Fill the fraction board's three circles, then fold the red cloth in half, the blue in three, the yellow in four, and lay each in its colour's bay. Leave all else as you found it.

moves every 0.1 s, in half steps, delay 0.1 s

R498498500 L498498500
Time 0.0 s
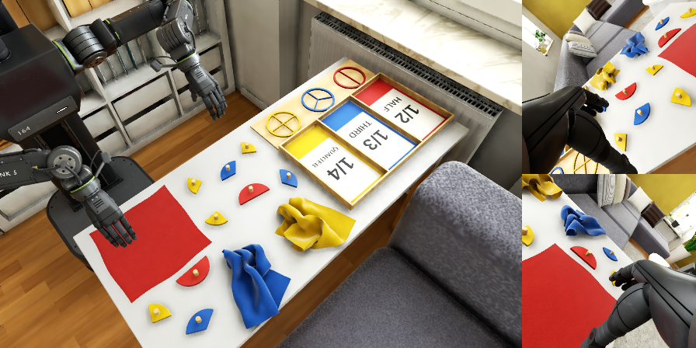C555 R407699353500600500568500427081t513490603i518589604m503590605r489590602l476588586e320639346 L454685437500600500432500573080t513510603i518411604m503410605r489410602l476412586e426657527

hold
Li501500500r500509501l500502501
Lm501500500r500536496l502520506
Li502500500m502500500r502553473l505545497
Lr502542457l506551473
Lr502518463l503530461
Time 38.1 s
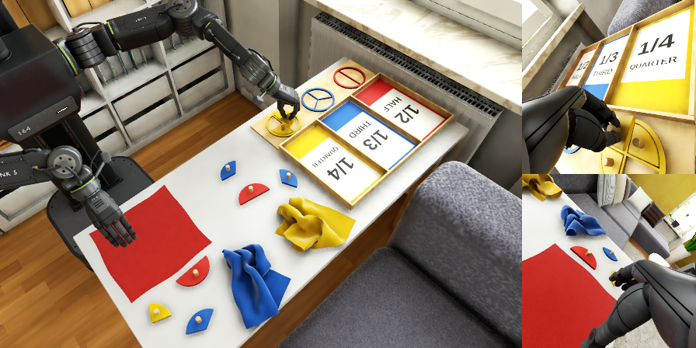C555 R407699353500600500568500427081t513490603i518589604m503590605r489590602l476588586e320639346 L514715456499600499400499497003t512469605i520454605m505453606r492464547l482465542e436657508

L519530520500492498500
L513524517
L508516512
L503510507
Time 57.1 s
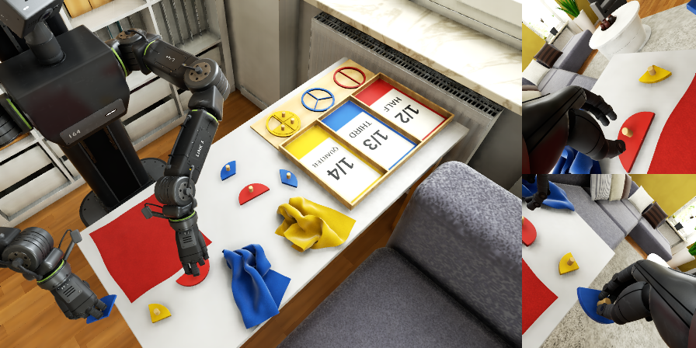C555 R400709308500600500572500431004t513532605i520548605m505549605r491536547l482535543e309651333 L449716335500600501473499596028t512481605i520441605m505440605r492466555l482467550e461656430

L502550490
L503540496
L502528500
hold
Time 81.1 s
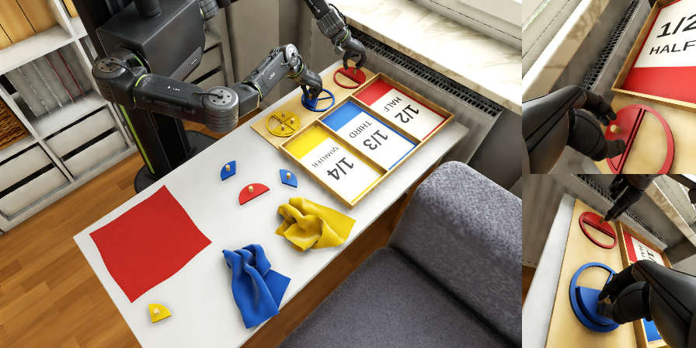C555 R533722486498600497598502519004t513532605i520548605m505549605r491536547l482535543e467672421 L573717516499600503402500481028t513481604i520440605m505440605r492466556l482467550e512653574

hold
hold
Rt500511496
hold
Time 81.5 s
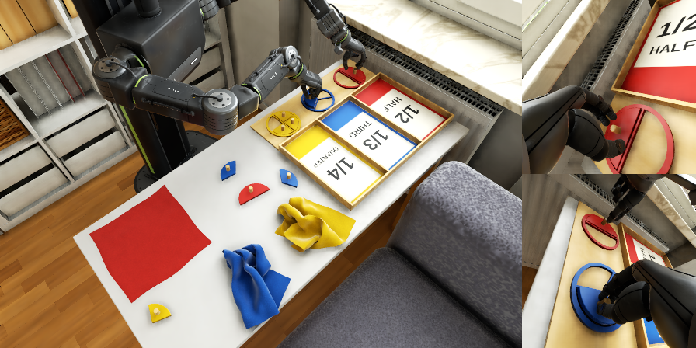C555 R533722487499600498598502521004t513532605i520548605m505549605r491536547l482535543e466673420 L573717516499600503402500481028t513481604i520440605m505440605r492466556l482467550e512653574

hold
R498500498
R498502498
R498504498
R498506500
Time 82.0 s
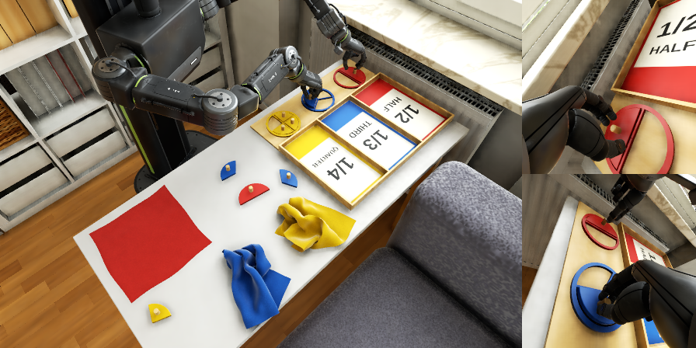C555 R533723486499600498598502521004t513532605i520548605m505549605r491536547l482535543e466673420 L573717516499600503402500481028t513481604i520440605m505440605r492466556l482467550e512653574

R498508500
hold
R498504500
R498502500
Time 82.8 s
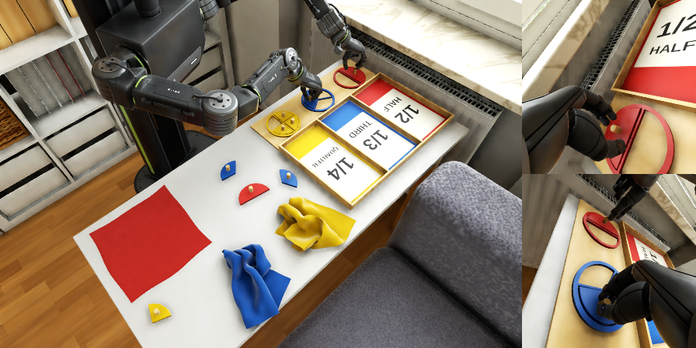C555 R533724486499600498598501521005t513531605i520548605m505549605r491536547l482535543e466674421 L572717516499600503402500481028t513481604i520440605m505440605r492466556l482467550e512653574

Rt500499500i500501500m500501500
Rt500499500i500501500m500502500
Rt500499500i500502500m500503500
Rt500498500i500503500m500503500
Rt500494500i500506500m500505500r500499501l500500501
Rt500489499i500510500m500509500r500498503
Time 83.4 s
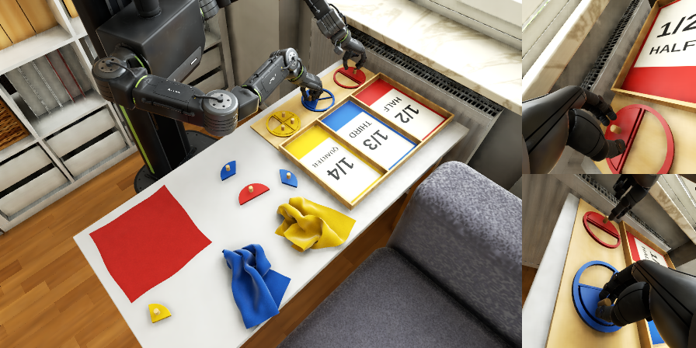C555 R533724486499600498598502521011t513528605i520551605m505552605r491536547l482535543e466674421 L573717516499600503402500481028t513481604i520440605m505440605r492466556l482467550e512653574

Rt500491499i500507500m500507500r500499505l500498504
Rl500499503
Rt500499500i500501500r500500502l501499504
Rr500500502l501499503
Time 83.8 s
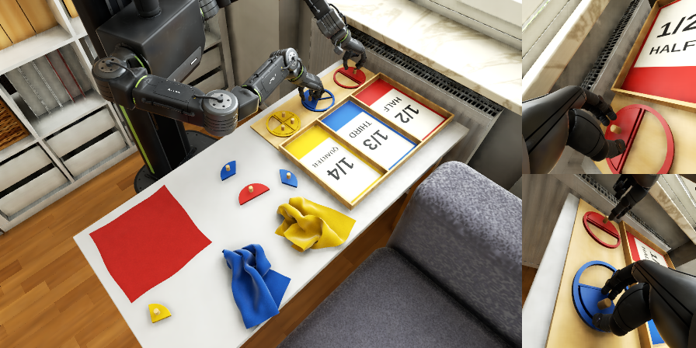C555 R533724486499600498598502521028t513519604i520559605m505560605r491534552l481534546e466674421 L573717516499600503402500481028t513481604i520440605m505440605r492466556l482467550e512653574

hold
Rr500500502
Rr500500502l500500501
Rl500500501
hold
R498490500
R498480500
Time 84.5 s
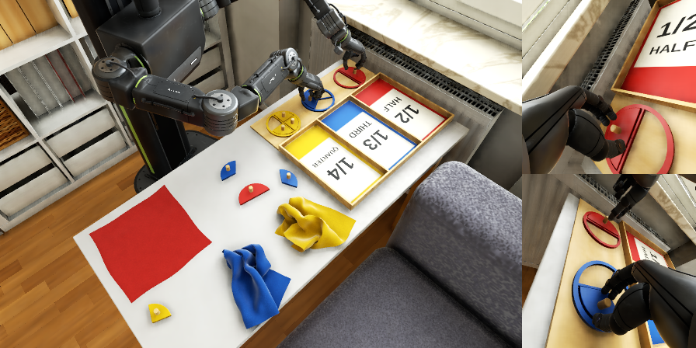C555 R533724486499600498598502521028t513519604i520559605m505560605r491534555l482533550e466674421 L573717516499600503402500481028t513481604i520440605m505440605r492466556l482467550e512653574

R498466500
R496456499
R496454499
R496460499
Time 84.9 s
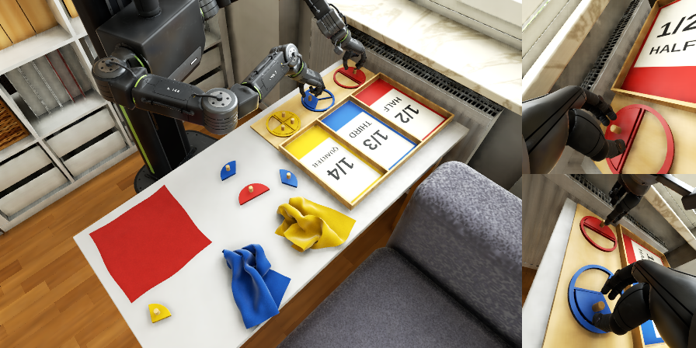C555 R533720486499600498598502521028t513519604i520559605m505560605r491534555l482533550e466672420 L573717516499600503402500481028t513481604i520440605m505440605r492466556l482467550e512653574

hold
R498486500
hold
hold
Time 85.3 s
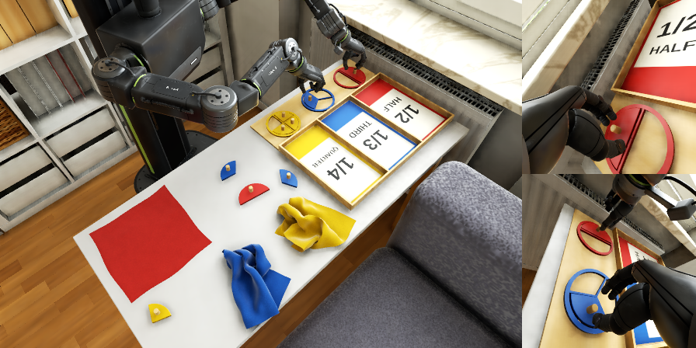C555 R533716486499600498598502521028t513519604i520559605m505560605r491534555l482533550e466670420 L572717516499600503402500481028t513481604i520440605m505440605r492466556l482467550e512653574

hold
R490496490500502500500 L491496494
R480492478500506500500 L486494487
R461486456500512498500 L474492475
R444482437500518498500e473476434 L462488465
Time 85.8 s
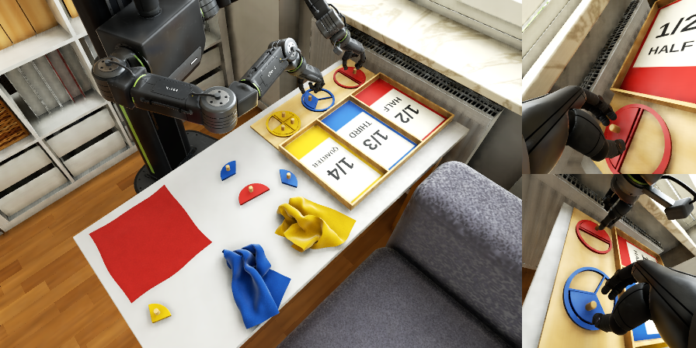C555 R532715485499600498598502520028t513519604i520559605m505560605r491534555l482533550e466670419 L572717515499600503402500481028t513481604i520440605m505440605r492466556l482467550e512653574

R429478418502522498500e463456414 L453486457
R421476409502526498500e451434408 L446484450
R416478400502528500500e443426409 L441486445500504500500
R415482393502530500500e436420415 L436488440500508500500e510476467
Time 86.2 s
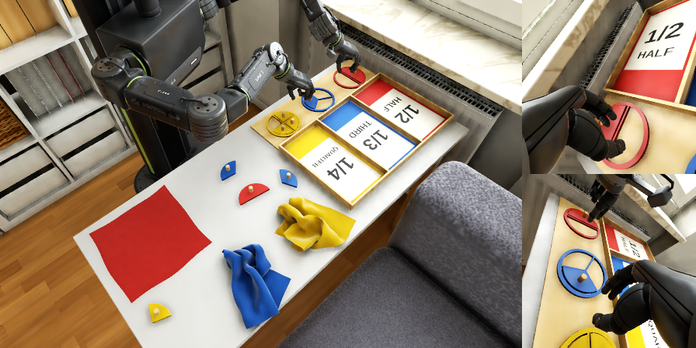C555 R522712473501600499600499509028t513519604i520560605m505560605r491534555l482533550e461665407 L565715509499600503402500481028t513481604i520440605m505440605r492466556l482467550e513652572

R413488387500532502500e429418420 L432490437500514500500e509468463
R413492383500534502500e422418425 L427492432500518500500e509468461
R412494379500536502500e415428430 L425492430500520502500e511474459
R412494379500538502500e409446431 L423494429498520502500e510472453
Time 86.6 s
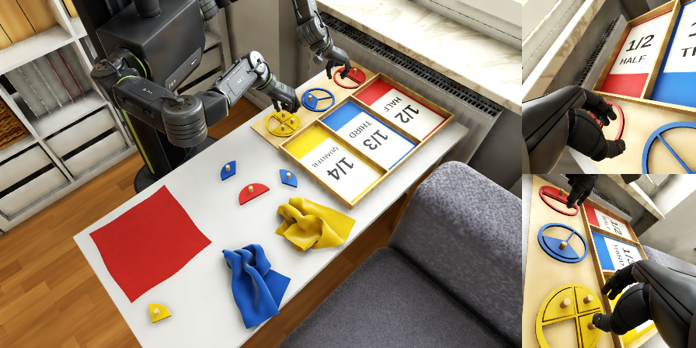C555 R509710456501600500600499492028t513519604i520560605m505560605r491534555l482533550e450653394 L555713499500600503401500488028t513481604i520440605m505440605r492466556l482467550e514648567

R412496377500538502500e402448436 L423496429498520502500e509466449
R412496379500538502500e397462437 L424496427498522500500e508468445
R412496377500536502500e389476438 L424494427498522500500e509468441
R412496379500536502500e383494438 L424494427498522500500e504460434
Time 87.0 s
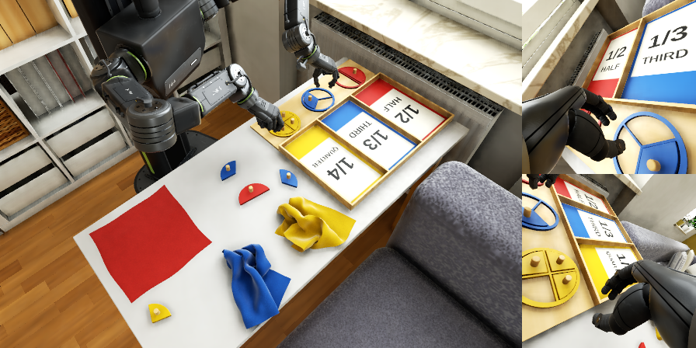C555 R496710438501600500596499473028t513519604i520560605m505560605r491534555l482533550e436645384 L544713488500600502400500499028t513481604i520440605m505440605r492466556l482467550e515643559

R414496377500536502500e376506441 L424494427498522502500e502462429
R414496379500538502500e371514449 L423496429500522502500
R414496379500538502500e364522455 L425494430500522502500e500474429
R412496379500538502500e358528464 L425496430498522500500e494466422
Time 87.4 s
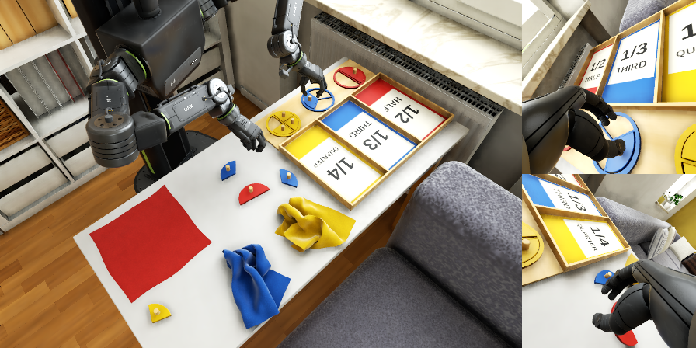C555 R484709419501600500589499455028t513519604i520560605m505560605r491534555l482533550e417644375 L532712477500600501401500510028t513481604i520440605m505440605r492466556l482467550e516638549

R412496379500538502500e354536474 L425496430498522500500e492466419
R412496379500538502500e355542484 L423496429498522500500e492474421
R416498377500538502500e359548495 L423494429498522502500e491484423
R421498376498538502500 L423496429498522502500e489488423
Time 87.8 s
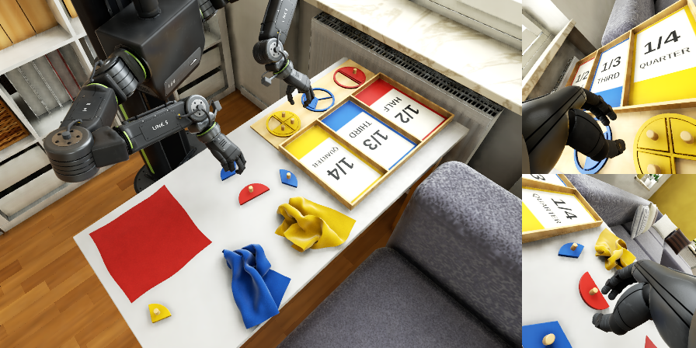C555 R472709403501600500581500441028t513519604i520560605m505560605r491534555l482533550e395649370 L522712467500600501402500520028t513481604i520440605m505440605r492466556l482467550e515633537

R427500373498540500500 L421498429498522502500e479476415
R432502370498542500500 L421500429500522500500e471474410
R434504366500544500500 L419500429500522500500e471480412
R439506363500546502500 L420502427500522500500e474492416
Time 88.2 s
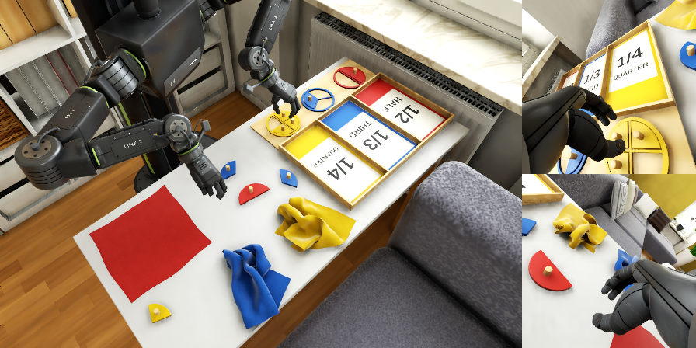C555 R460709382501600500565500424028t513519604i520560605m505560605r491534555l482533550e375657371 L509712455500600501405500532028t513481604i520440605m505440605r492466556l482467550e512630525

R439506363500546502500 L420502427500522502500e474500420
R441506364498546502500 L419504429500524502500e473506422
R441506364498546502500 L419502429498524502500e471508424
R441504364498546502500 L419502429498524500500e469510425
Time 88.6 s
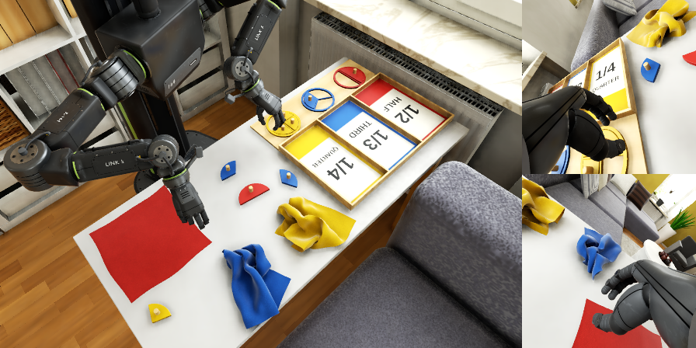C555 R451710361500600501545500411028t513519604i520560605m505560605r491534555l482533550e365663374 L497712443500600501410500543028t513481604i520440605m505440605r492466556l482467550e508629512

R441504364498546500500 L419502429498522500500e467512425
R441504364498546500500 L419502429498522500500e474526430
R441504364498546500500 L419502429498522500500e483548434
R441504365498544502500 L419502429498522502500e492568440
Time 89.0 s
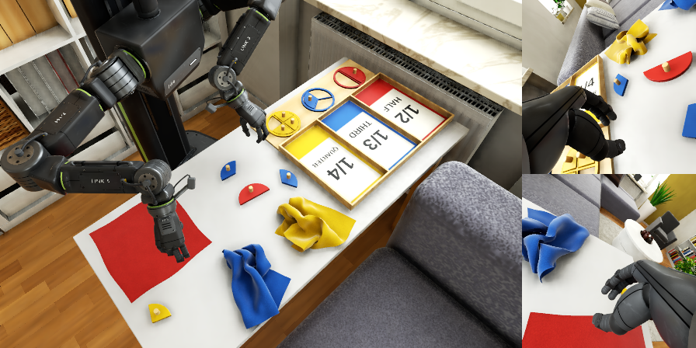C555 R443711340501600501523501403028t513519604i520560605m505560605r491534555l482533550e361666375 L485712432500600501416500554028t513481604i520440605m505440605r492466556l482467550e503630500

R442506368498544502500 L421504431500522502500e494580442
R445510374498540502500 L426508434500520502500e492588444
R452522392498534500500 L435520444498516500500e489588447
R463534412498524500500 L447532454498512500500e488584455
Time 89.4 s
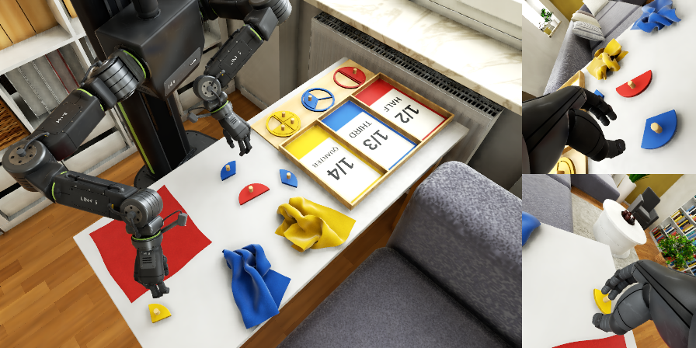C555 R434712320500600501501501400028t513519604i520560605m505560605r491534555l482533550e363665375 L473713421500600501422499563028t513481604i520440605m505440605r492466556l482467550e502641491

R472544438 L461544467e486570463
R483552458496508501500 L473550479e485562469
R488552476 L484550489e491550480
R494546487 L491546494e498546489
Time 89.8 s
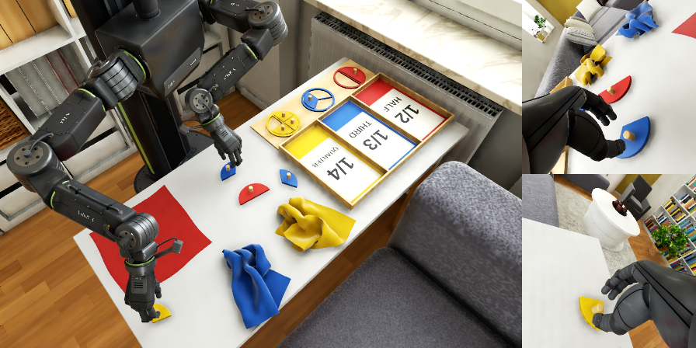C555 R430719310500600500493501400028t513519604i520560605m505560605r491534555l482533550e367663373 L467720416500600501425500566028t513481604i520440605m505440605r492466556l482467550e500652485

R497536495e511504494 L494536499
R498524500e507506495 L498524502
Re505506497 L498514502
L500506502
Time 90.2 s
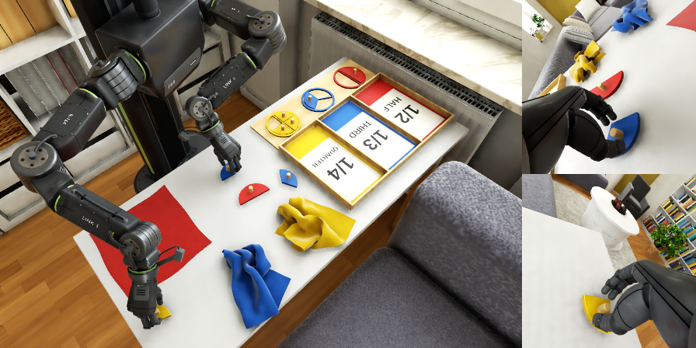C555 R430725309500600500492500400028t513519604i520560605m505560605r491534555l482533550e368664373 L466725415500600500425500566028t513481604i520440605m505440605r492466556l482467550e499658483

R500500502
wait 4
R499498504
R501496504 L499500504
hold
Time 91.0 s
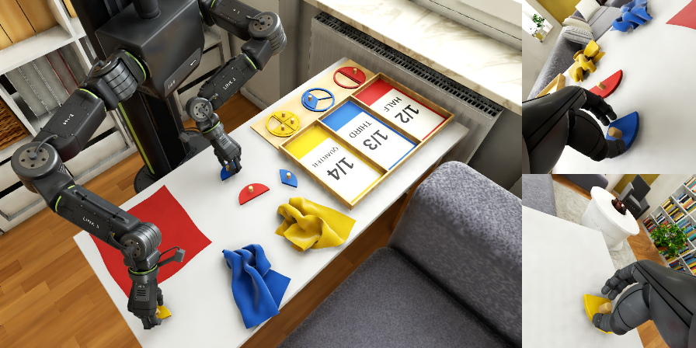C555 R430726309500600499492499400028t513519604i520560605m505560605r491534555l482533550e369664373 L466726415500600500425500566028t513481604i520440605m505440605r492466556l482467550e499659483

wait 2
R499498504
L500498502
hold
R498498502
R494500501
R492500501 L497498504
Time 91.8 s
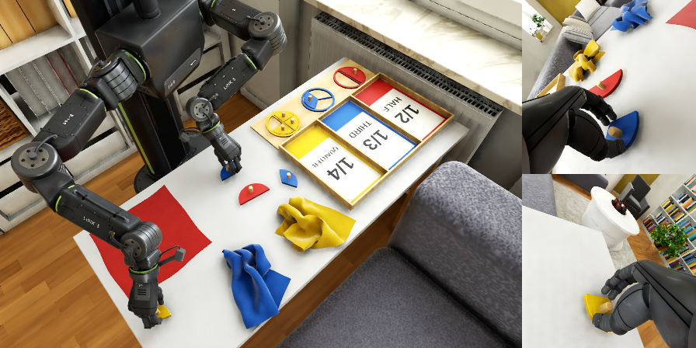C555 R430726309500600499492499400028t513519604i520560605m505560605r491534555l482533550e368664373 L466726415500600500425500566028t513481604i520440605m505440605r492466556l482467550e499659483

R490502500
R492500501
R494500501
hold
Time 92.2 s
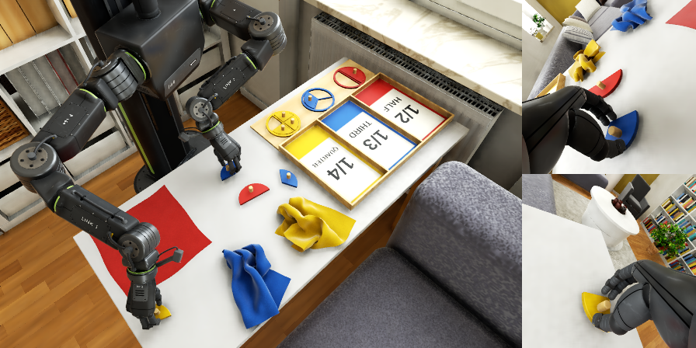C555 R429726309500600499492499400028t513519604i520560605m505560605r491534555l482533550e368664373 L466726415500600500425500566028t513481604i520440605m505440605r492466556l482467550e499659483

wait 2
Rt500505500i500495500m500495500 Lt500495500i500505500m500505500
hold
Rt500505500i500495500m500495500 Li500505500m500505500
Rt499504500i500495500m500495500 Lt500496500i500505500m500505500
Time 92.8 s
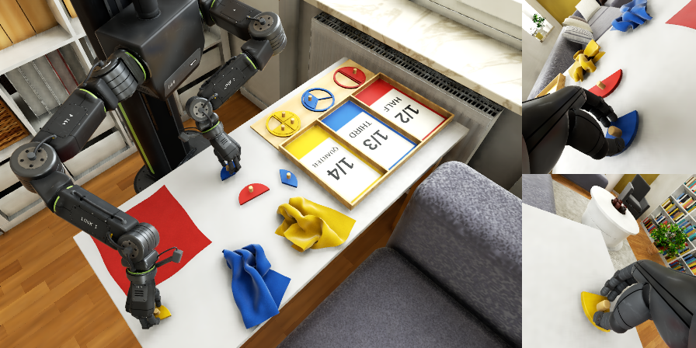C555 R428726309500600499492499400021t513523604i520556605m505556605r491534555l482533550e367664373 L466726415500600500425500566021t513477604i520444605m505444605r492466556l482467550e499659483

Rt499504500i500495500m500495500 Lt500496500i500505500m500505500
Rt500504500i500494500m500495500 Lt500496500i500505500m500505500
Rt500504500i500494500m500495500 Lt500496500i500506500m500505500
Rt500504500i500494500m500495500 Lt500496500i500506500m500505500
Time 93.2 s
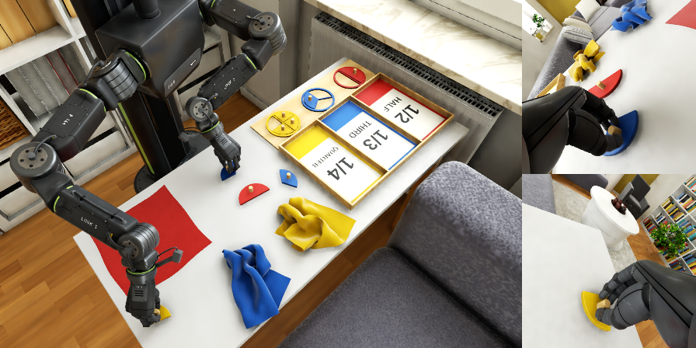C555 R428726309500600499492499400010t512527604i520550606m505550605r491534555l482533550e367664373 L466726415500600500425500566011t513473604i520450605m505450605r492466556l482467550e499659483

Rt500499500i500494500 Lt500495500i500506500m500505500
Rt500505499i499498499m500498499 Lt500498499i499502499m500501499
Rt501510497i499497498m500497498r500500498l500500499 Lt500493497i498503498m500503498r500500499l500500499
Rt502515495i498496497m499496497l501500498 Lt501488496i498505498m499505497r500500497l500500498
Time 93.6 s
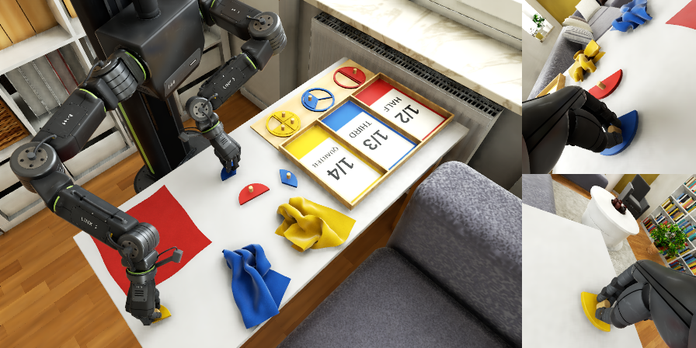C555 R428726309500600499492499400006t512527605i520545607m506547606r491534555l482533550e368664373 L466726415500600500425500566005t513472605i521454606m506453606r492466556l482467550e499659483

Rt502512496i499498498r500500498 Lt501487496i499506498
Rt501508497m500497498r500500498l501501498 Lt501489496r500500497l500500498
Rt501507498m500496498r500500498l501500498 Lm500506497l500500498
Rr500500498l500500498 Lr500500498
